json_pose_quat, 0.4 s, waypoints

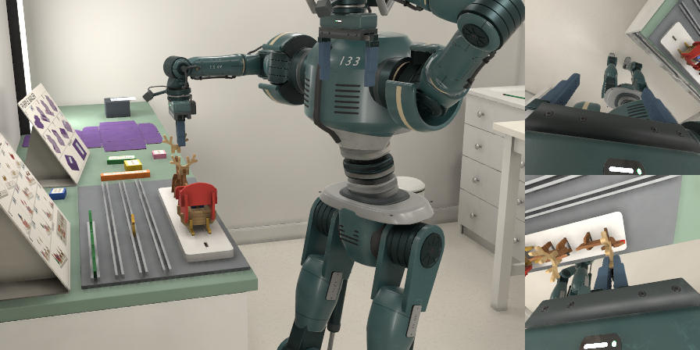R 185 -533 172, -1 1 -100, -40 -92 -1, 6. L 236 166 431, 0 0 -100, 0 -100 0, 110. Base. Camera 1205 1122 620, -60 -75 -27, -78 62 -1
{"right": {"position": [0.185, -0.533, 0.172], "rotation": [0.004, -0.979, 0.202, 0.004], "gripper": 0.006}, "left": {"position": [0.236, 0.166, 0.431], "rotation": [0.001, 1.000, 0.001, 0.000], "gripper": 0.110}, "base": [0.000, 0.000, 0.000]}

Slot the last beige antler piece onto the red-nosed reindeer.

{"right": {"position": [0.183, -0.534, 0.170], "rotation": [0.004, -0.979, 0.205, 0.003], "gripper": 0.000}, "left": {"position": [0.237, 0.166, 0.431]}}
